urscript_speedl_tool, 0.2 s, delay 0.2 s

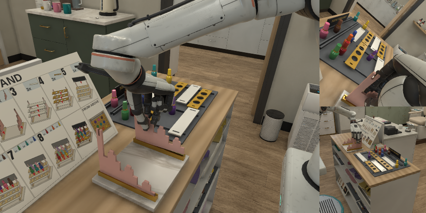R -19 406 626, 8 100 2, 49 -6 87, 0, tips 21 56 176, 33 76 178, 9 76 178, -15 61 79, -31 60 72. Base. Camera 509, 2 49 87, 100 -4 0

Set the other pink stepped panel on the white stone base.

speedl(in_tool([0.001, -0.002, 0.013, 0.02, 0.09, 0.01]), a=5)
rq_move(255)
set_thumb([0.000, 0.000, 0.000])
set_index([0.000, 0.000, 0.000])
set_middle([0.000, 0.000, 0.000])
set_ring([0.000, 0.000, 0.000])
set_little([0.000, 0.000, 0.000])
set_base([0.000, 0.000, 0.00])
